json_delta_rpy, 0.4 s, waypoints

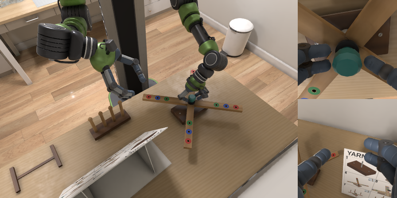R 663 -139 441, 64 51 -57, 62 -79 0, 47, tips 0 -33 146, 12 31 146, -12 32 147. L 547 149 95, -1 0 -100, 1 -100 0, 41, tips 0 30 129, 12 -29 131, -12 -28 130. Base. Camera 1039 -211 874, -58 17 -80, 33 94 -4

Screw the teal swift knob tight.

{"right": {"position": {"x": 0.1, "y": -0.2, "z": 0.0}, "thumb": {"thumb_x": 0.0, "thumb_y": 0.1, "thumb_z": 0.0}, "index": {"index_x": 0.0, "index_y": -0.3, "index_z": -0.1}, "middle": {"middle_x": 0.0, "middle_y": 0.1, "middle_z": -0.1}}, "left": {"position": {"x": -0.2, "y": -0.8, "z": 0.6}, "rotation": {"roll": -0.4, "pitch": -0.2, "yaw": 50.4}, "grip": 0.25, "thumb": {"thumb_x": 0.0, "thumb_y": -5.7, "thumb_z": 0.0}, "index": {"index_x": 0.0, "index_y": 5.2, "index_z": 0.0}, "middle": {"middle_x": 0.0, "middle_y": 5.2, "middle_z": 0.0}}, "base": {"forward": 0.0, "left": -0.1, "turn_left": 0.0}}
